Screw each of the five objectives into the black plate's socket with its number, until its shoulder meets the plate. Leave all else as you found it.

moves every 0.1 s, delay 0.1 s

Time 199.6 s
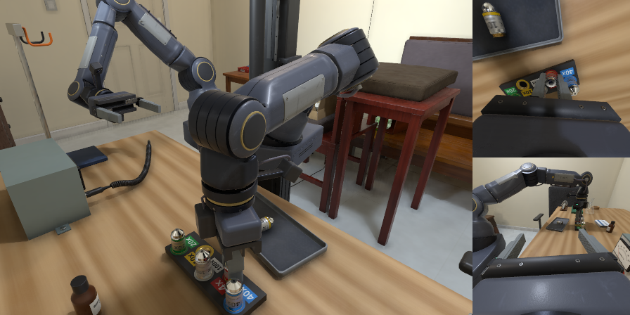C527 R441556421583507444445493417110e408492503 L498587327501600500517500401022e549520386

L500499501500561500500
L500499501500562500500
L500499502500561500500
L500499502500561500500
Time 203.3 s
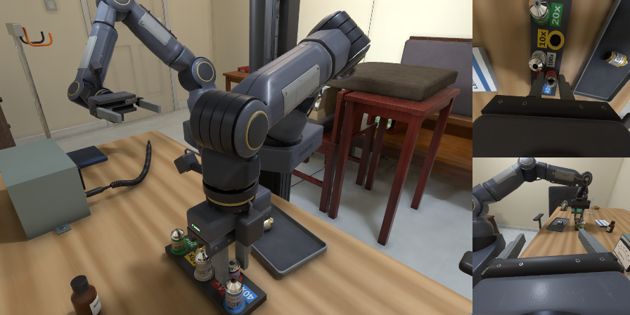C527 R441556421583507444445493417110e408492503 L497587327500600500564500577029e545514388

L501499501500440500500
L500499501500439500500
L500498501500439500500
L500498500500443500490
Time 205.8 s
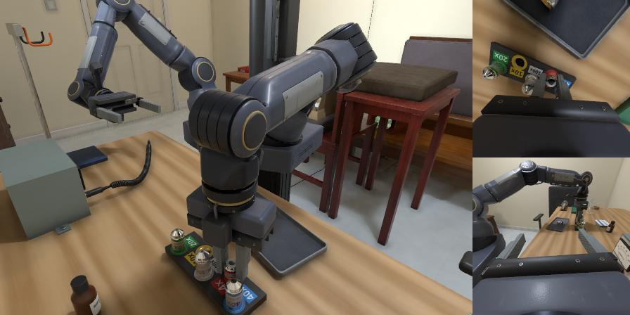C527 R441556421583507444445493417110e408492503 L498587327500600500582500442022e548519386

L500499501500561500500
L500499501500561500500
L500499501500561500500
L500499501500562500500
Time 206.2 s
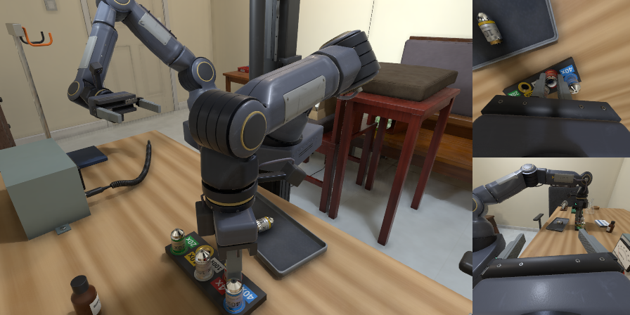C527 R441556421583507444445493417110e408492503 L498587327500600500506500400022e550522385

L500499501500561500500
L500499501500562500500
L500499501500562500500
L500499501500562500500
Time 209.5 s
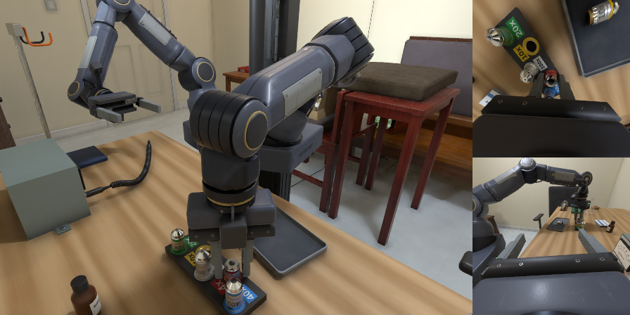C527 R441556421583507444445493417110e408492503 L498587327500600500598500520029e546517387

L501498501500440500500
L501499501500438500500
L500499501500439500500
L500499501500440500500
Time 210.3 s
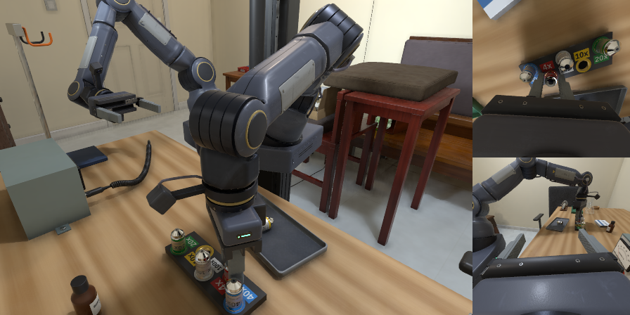C527 R441556421583507444445493417110e408492503 L497587327500600500460500592029e542512390

L501499501500486500500
hold
L500499501500504500500
L500499501500525500496
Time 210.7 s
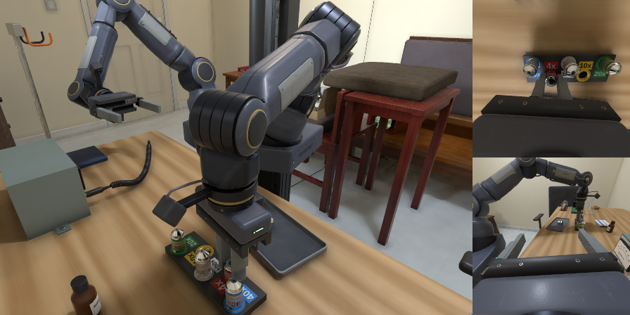C527 R441556421583507444445493417110e408492503 L497587327500600500442500581022e541511391

L500499501500548500500
L500499501500559500500
L500499501500561500500
L500499501500562500500e503505497
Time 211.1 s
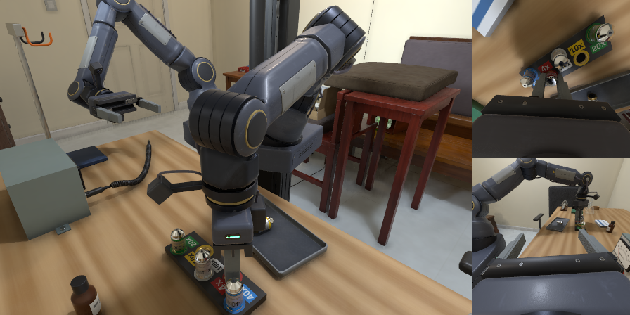C527 R441556421583507444445493417110e408492503 L497587327500600500506500600022e543512390

L500499501500561500500
L500499501500562500500
L500499501500562500500
L500499501500562500500
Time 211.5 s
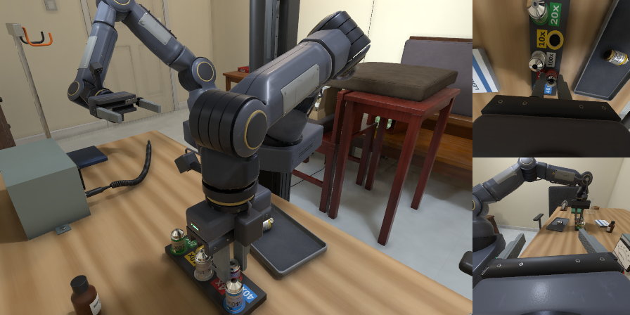C527 R441556421583507444445493417110e408492503 L497587327500600500581500558022e545514388

L500499501500562500500
L500499501500561500500
L500499501500561500500
L500499501500561500500
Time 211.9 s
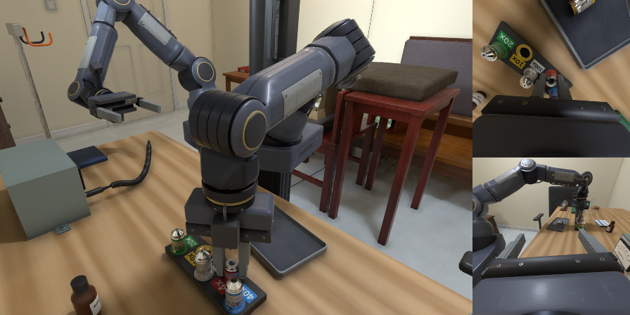C527 R441556421583507444445493417110e408492503 L498587327500600500592500461022e547518387

L500499501500561500500
L500499501500562500500
L500499501500562500500
L500499501500560500500
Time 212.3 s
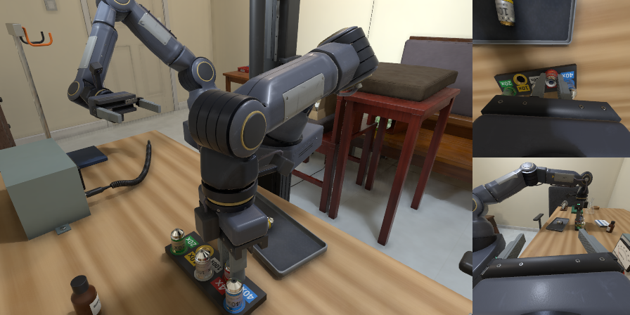C527 R441556421583507444445493417110e408492503 L498587327501600500538500407022e549520386

L500499501500560500500
L500499501500561500500
L500499501500562500500
L500499501500562500500
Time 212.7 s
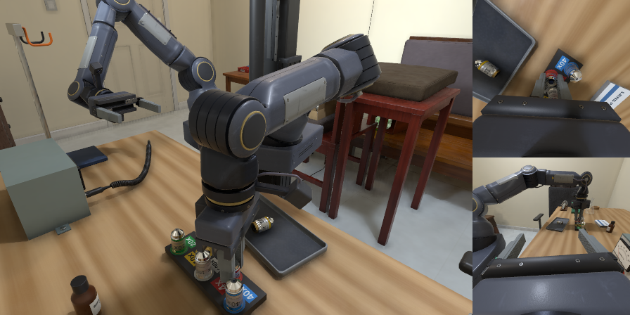C527 R441556421583507444445493417110e408492503 L498587327501600500452500412022e550523385

L500499501500561500500
L500499501500561500500
L500499501500561500500
L500499501500562500500
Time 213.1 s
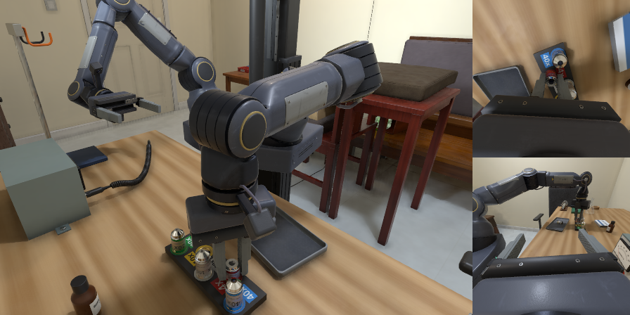C527 R441556421583507444445493417110e408492503 L498587327500600500401500483022e551525384

L500499501500557500510
L500499501500537500507
L500499501500514500500
hold
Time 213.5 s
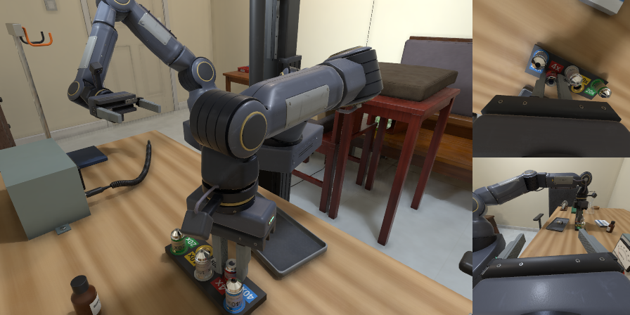C527 R441556421583507444445493417110e408492503 L498587327500600500412500547022e552527384

hold
hold
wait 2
L501499501500476500500
L501499501500452500500
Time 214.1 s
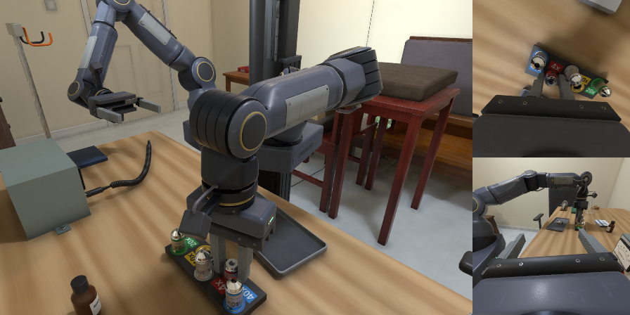C527 R441556421583507444445493417110e408492503 L497587327500600500412500547029e552527384

L500499501500442500500
L500499501500441500500
L500499501500440500500
L500499501500440500500
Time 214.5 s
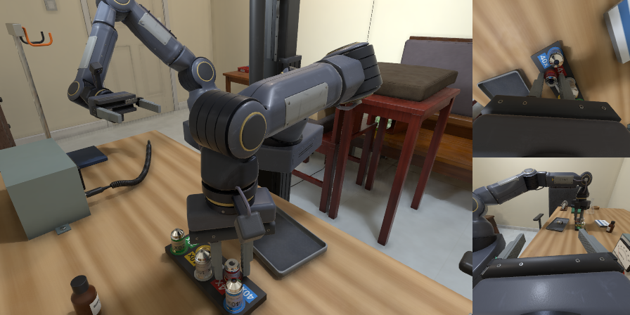C527 R441556421583507444445493417110e408492503 L498587327500600500404500474029e551525384

L500499501499441500500
L500499501499442500500
L500499501500441501500
L501499501500442501500
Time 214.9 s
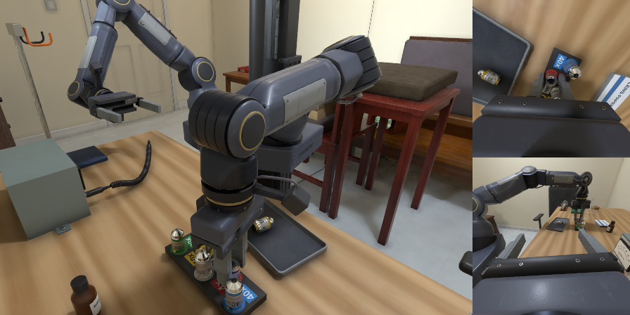C527 R441556421583507444445493417110e408492503 L497587327501600500458500409029e550523385

L501498501500442500500
L500498501500441500500
L500499501500441500500
L500499501500441500500
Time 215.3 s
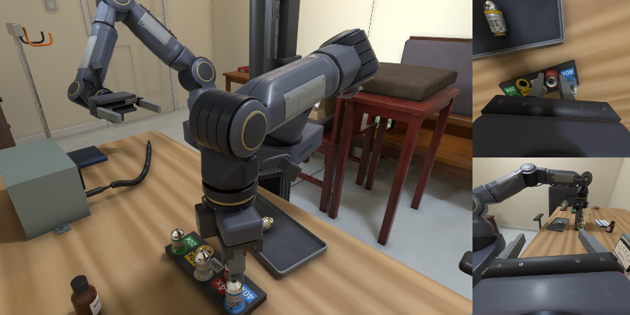C527 R441556421583507444445493417110e408492503 L498587327500600500541500409029e549521386

L500499501500442500500
L501499501500442500500e493492503
L500499501500441500500
L500499501500441500500
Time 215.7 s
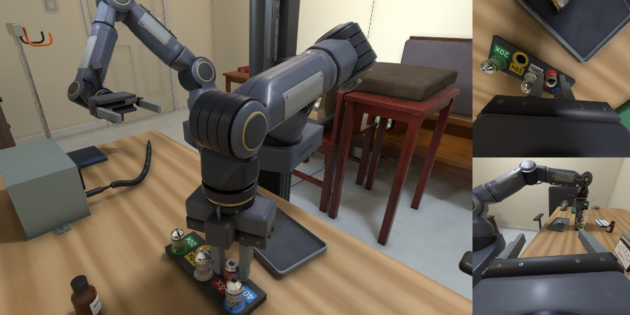C527 R441556421583507444445493417110e408492503 L498587327500600501596500472029e547518387

L500499501500441500500
L500499501500442500500
L500499501500441500500
L501499501500441500500
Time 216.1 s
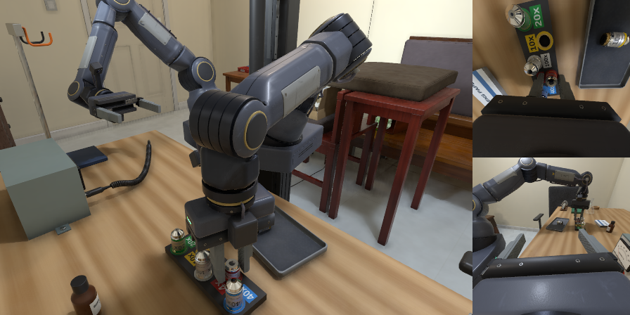C527 R441556421583507444445493417110e408492503 L497587327500600500584500554029e545515388

L501498501500441500500
L500499501500441500500
L500499501500442500500
L500499501500446500488
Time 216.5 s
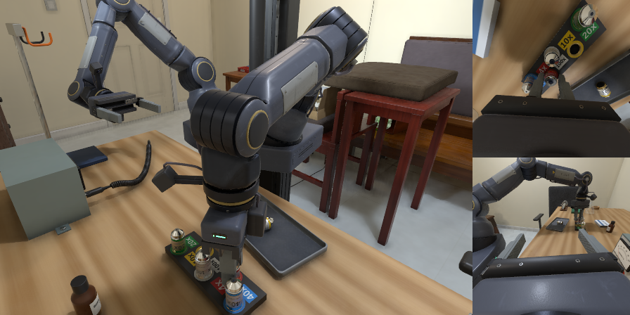C527 R441556421583507444445493417110e408492503 L498587327500600500513500599029e543512389

L501499500500466500500
L500499501500486500500
hold
hold
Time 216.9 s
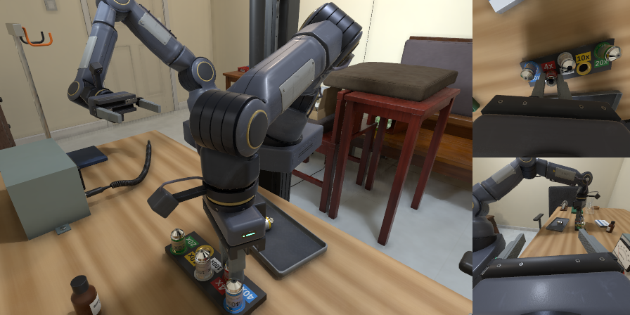C527 R441556421583507444445493417110e408492503 L498587327500600500462500592022e541511390

hold
L500499501500504500494
L500499501500523500500
L500499501500545500500
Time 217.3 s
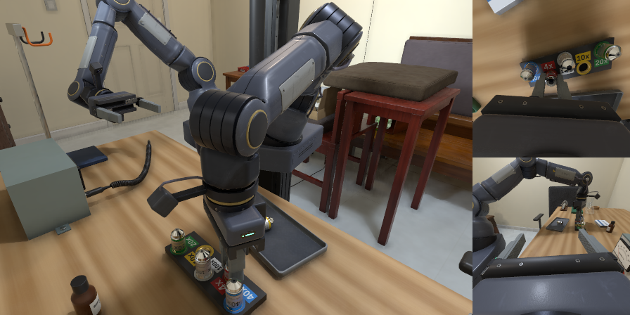C527 R441556421583507444445493417110e408492503 L497587327500600500467500594022e541511390

L500499501500555500500
L500499501500557500500
L500499501500557500500
L500499501500558500500
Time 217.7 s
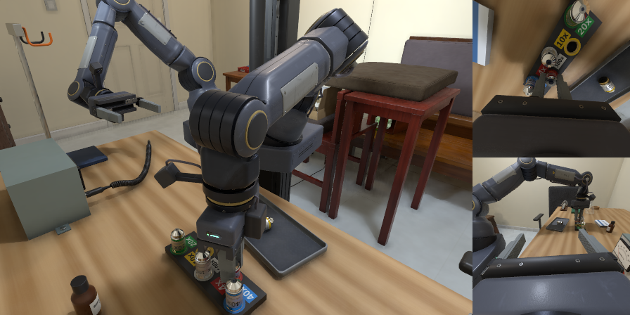C527 R441556421583507444445493417110e408492503 L497587327500600500544500590022e544513389

L500499501500558500500
L500499501499557500500
L500499501499558500500
L500499501500558500500
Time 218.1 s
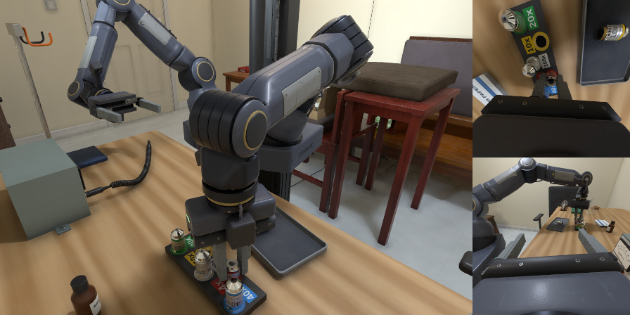C527 R441556421583507444445493417110e408492503 L498587327500600500596500527022e546516388

L500499501500558500500
L500499501500558500500
L500499501500558500500
L500499501500558500500
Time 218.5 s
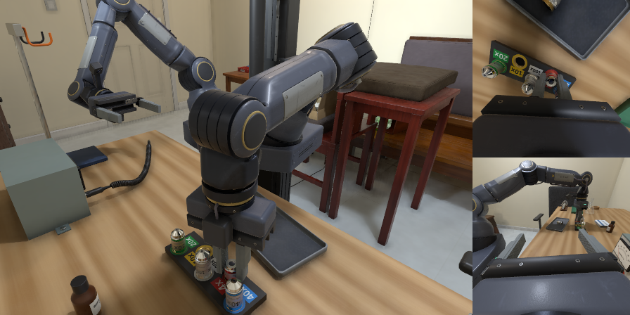C527 R441556421583507444445493417110e408492503 L498587327500600500583500445022e548519386

L500499501500557500500
L500499501500558500500
L500499501500557500500
L500499501500559500500
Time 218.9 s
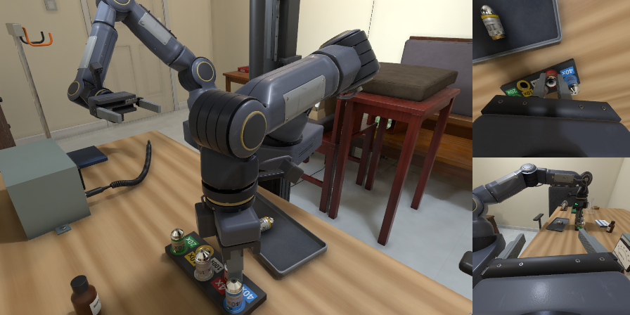C527 R441556421583507444445493417110e408492503 L498587327500600500515500401022e549521386

L500499501500558500500
L500499501500558500500
L500499501500558500500
L500499501500557500500
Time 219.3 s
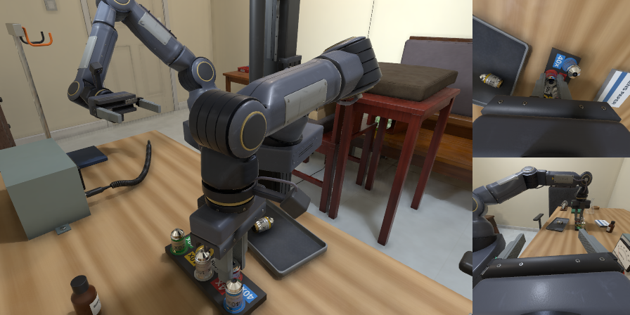C527 R441556421583507444445493417110e408492503 L498587327500600500435500424022e551524385

L500499501500558500500
L500499501500556500500
L500499501500543500500
L500499501500531500500
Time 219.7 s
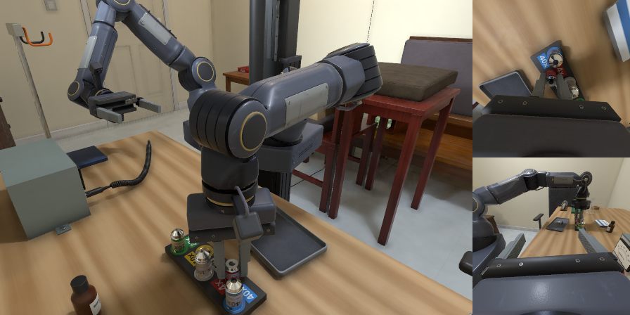C527 R441556421583507444445493417110e408492503 L498587327500600500400500495022e551526384

L500499501500525500500
L500499501500524500500
L500499501500524500500
L500499501500522500500
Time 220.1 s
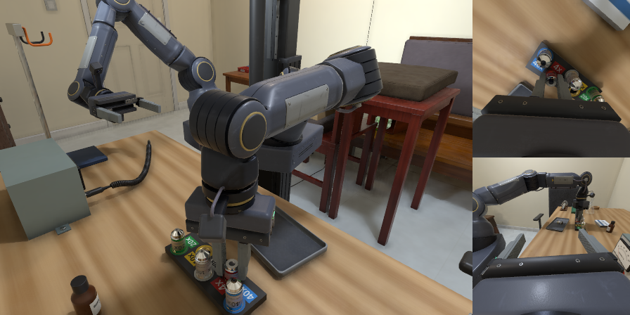C527 R441556421583507444445493417110e408492503 L498587327500600500405500531022e552527384

L500499501500515500500
hold
hold
hold
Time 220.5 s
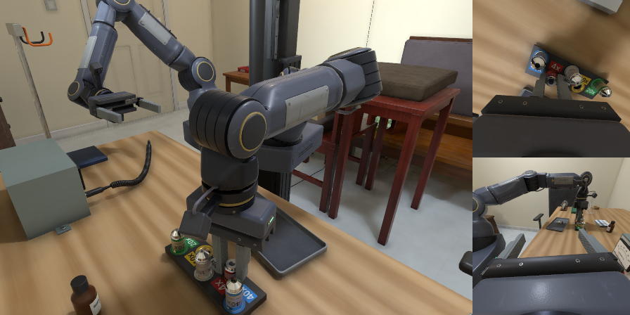C527 R441556421583507444445493417110e408492503 L497587327500600500412500547022e552527383

L500499502500500500512
hold
hold
hold
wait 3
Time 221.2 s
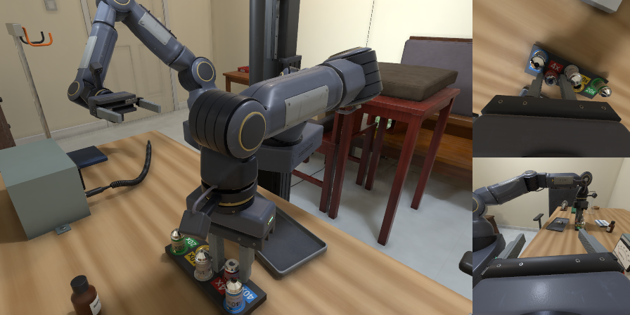C527 R441556421583507444445493417110e408492503 L497587327500600500412500547034e552527384

hold
L501495500
L501490501
L500482502499499501500
L500476503499496501500
L503475505499488503500
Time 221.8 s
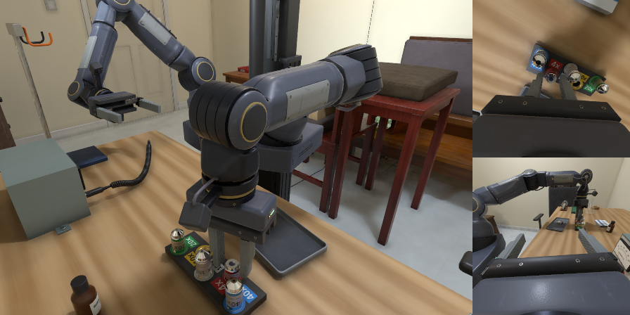C527 R441556421583507444445493417110e408492503 L497582327499600500411500546034e552524385

L504479509498480505500
L507487513498469508500
L507493516498461511500
L509497518499456513500e537479520
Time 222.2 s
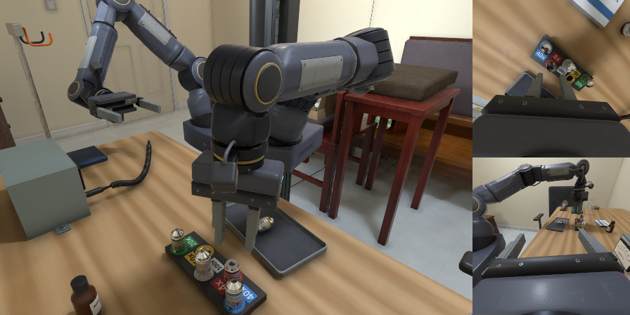C527 R441556421583507444445493417110e408492503 L499575330493600496402494520034e559519387

L509499520501455515497
L509499520503454516500
L509499519505454517500
L508499520507455518500
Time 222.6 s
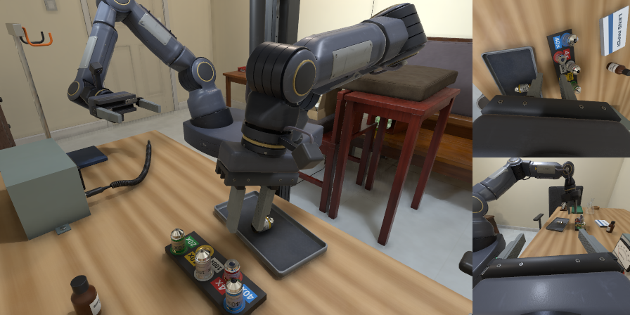C527 R441556421583507444445493417110e408492503 L503575338478597487413475457034e574510397

L509499520508457519500
L509499520510457520500
L509499519512458521500
L509499519514458522500
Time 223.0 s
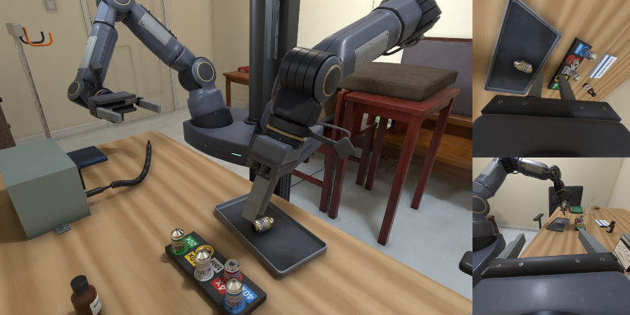C527 R441556421583507444445493417110e408492503 L506575346463591479465466413031e584501409

L509499519514460522500e515488527
L508499518514465521500e520499521
L507499515513471518500e522506516
L505499510510479514500e516506511
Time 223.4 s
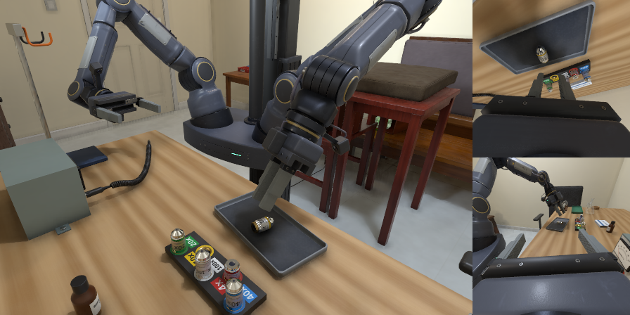C527 R441556421583507444445493417110e408492503 L510575354450582472528484405031e591496420

L503499507507487509500e510504506
Le505503502
L500500502501499501500
hold
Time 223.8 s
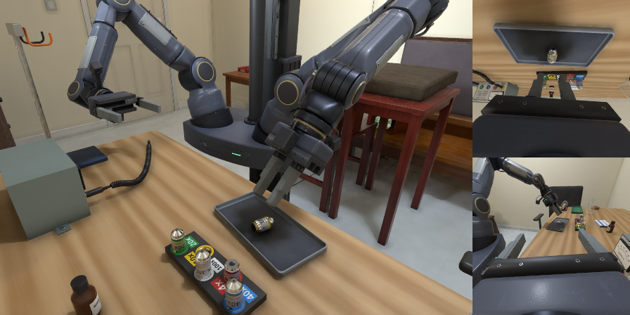C527 R441556421583507444445493417110e408492503 L511575356446578469550500413031e596498424

L500499501
hold
L500502501
L500507501
L500515501
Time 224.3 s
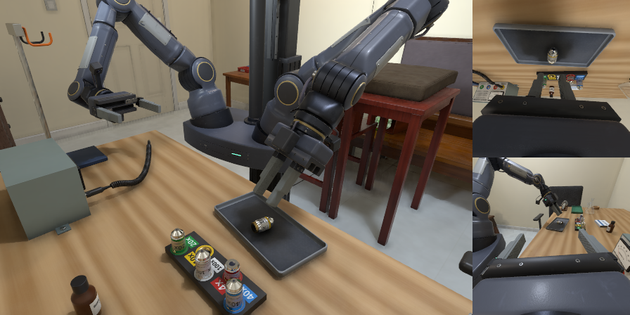C527 R441556421583507444445493417110e408492503 L511575357445578469549500413031e596498424

L500521501
L500523501500501500500
L500521501
L500517501
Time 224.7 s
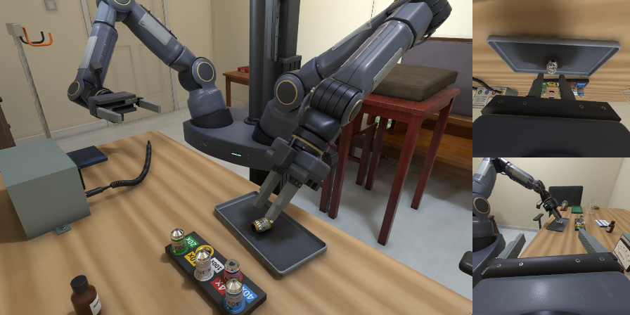C527 R441556421583507444444493417110e408492503 L511583357445578470549500413031e596501420

L500512502
L500507501
L501504501
hold
